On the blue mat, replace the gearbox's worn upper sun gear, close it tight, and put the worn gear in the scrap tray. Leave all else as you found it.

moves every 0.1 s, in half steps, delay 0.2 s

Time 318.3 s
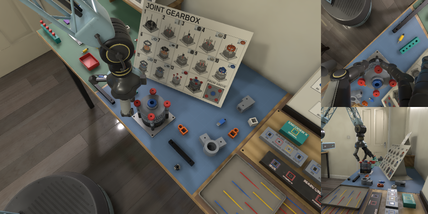C559 R472657347500600500504500600030t500472676i530624657m500526678r470624657e410494321

R529500476m500494499
R510500488m500492499
Rm500492498
Rm500492498
hold
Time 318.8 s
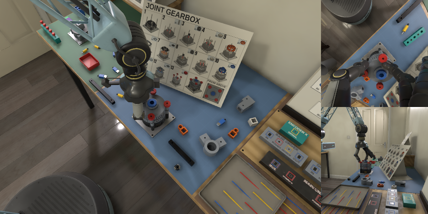C559 R482657344500600500504500600034t500472676i530624657m500529679r470624657e415497319

Rm500493498
hold
hold
hold
Rm500495499
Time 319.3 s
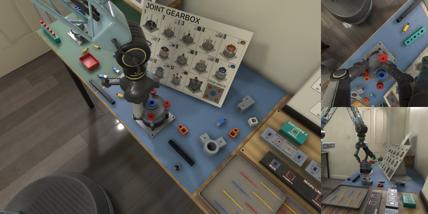C559 R482657344500600500504500600030t500472676i530624657m500526678r470624657e415497320

R500498514
R504498554
R496500571
R474502541m500502501
R456500506m500504501
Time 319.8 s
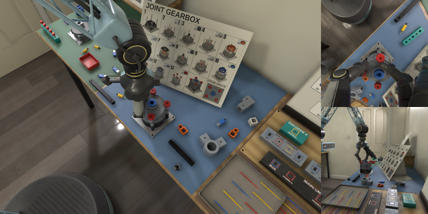C559 R482657348500600500504500600026t500472676i530624657m500521677r470624657e415498322

R450498509m500505501
R455500507t500503499
R472500469t500505499
R494500437t500507499
R525500457t500502500
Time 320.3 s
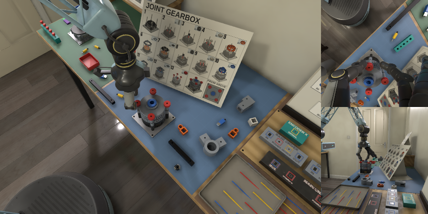C559 R473657354500600500504500600034t500467677i530624657m500525678r470624657e410496324

R543500492
R552500493
R545500493m500495499
R529500533m500493499e506520528
R504502564m500494499
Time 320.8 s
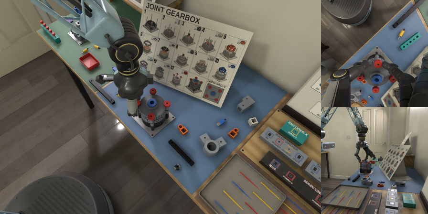C559 R478657347500600500503500600035t500473676i530624657m500531679r470624657e413496320

R475500543m500499500
R456498506
R446500506
R451502510
R469502471t500506498
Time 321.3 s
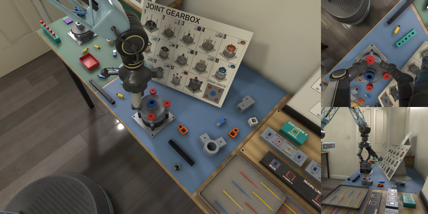C559 R480657353500600500504500600032t500470677i530624657m500525678r470624657e412497324

R494500437t500507498
R525498457t500503499
R543500492t500501500
R554500494t500499500
R552500493m500497499
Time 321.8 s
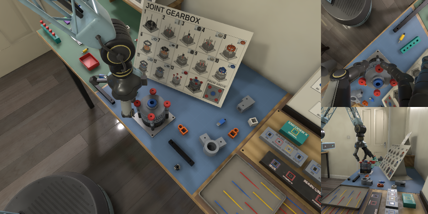C559 R473657346500600501504499600031t500473675i530624657m500527679r470624657e411494320

R532500532m500493498
R504502564
R475500543m500499500
R455500507
R445498508t500502500
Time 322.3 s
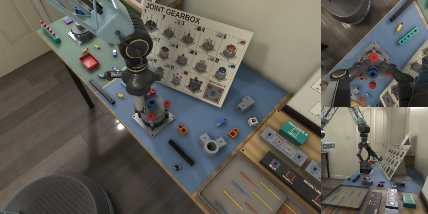C559 R482657352500600500504500600030t500472675i530624657m500525678r470624657e415498323

R450502516t500504500
R470502495
R495502471500496500500t500508499e496494491
R523500472500488500500t500504499
R535500489500472500500t500501500
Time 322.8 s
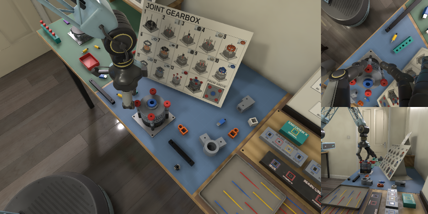C559 R472657354500600500504500600032t500470676i530624657m500525678r470624657e409496324

R525500497499442502500t500499500
R507500500499416502500
R497498501500406500500
R497500501500420500500
R501500498502454501500
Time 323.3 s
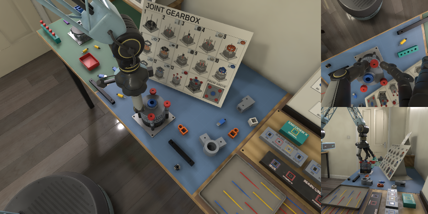C559 R477657350500600500473500596029t500473676i530624657m500525678r470624657e415496318

R500500500
hold
hold
Rt500503500m500497500
Rt500507500m500494500
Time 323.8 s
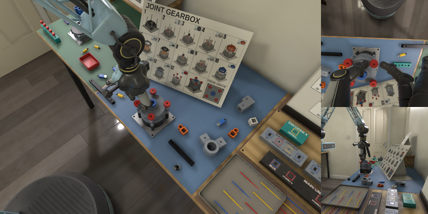C559 R477657350500600500433500574030t500472676i530624657m500525678r470624657e418496313

Rt500510500m500491500
Rt500505500m500495500
Rt500499500m500495500
Rt500507498i500499501m500490497r500499501
Rt500515494i500493506m500480491r500494505
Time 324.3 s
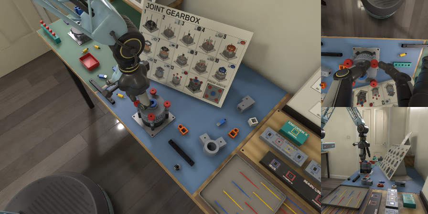C559 R477657350500600500433500575018t500478676i530624657m500519679r470624657e418496313

Rt500522491m500471486r500493506
Ri500492506m500471486r500492506
Rt500521491i500492506m500470485r500492506
Ri500492506r500492506
Ri500492505r500492505
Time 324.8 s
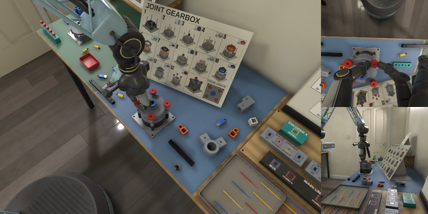C559 R477657350500600500433500575015t500479676i530617663m500517678r470618663e418496313

Ri500492505r500492505
R500500500500508500500i500492505r500492505
R499500502500530500500i500492505r500492505
R499500502500550500500i500493504r500492504
R499500502500558500500e481502530
